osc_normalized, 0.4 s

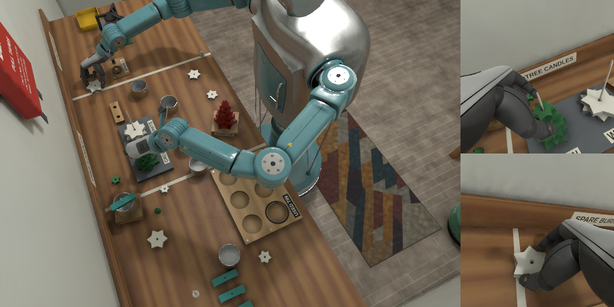R 739 -370 15, 24 38 -89, 85 -53 0, 29, tips 15 16 124, 15 76 125, 6 43 71. L 658 63 110, 0 -45 -89, -100 0 0, 36, tips 15 -11 124, 15 -82 125, 6 -44 72. Base. Camera 617 660 1017, -21 -44 -87, -90 43 0

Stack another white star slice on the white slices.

[0.000, 0.000, 0.063, 0.000, 0.000, 0.000, 0.71, -0.002, 0.008, 0.000, 0.001, -0.007, 0.000, 0.000, 0.000, -0.018, 0.001, 0.003, 0.050, 0.000, 0.000, 0.000, 0.23, 0.000, 0.000, 0.000, 0.000, 0.000, 0.000, 0.005, 0.005, 0.007, 0.000, 0.000, 0.000]
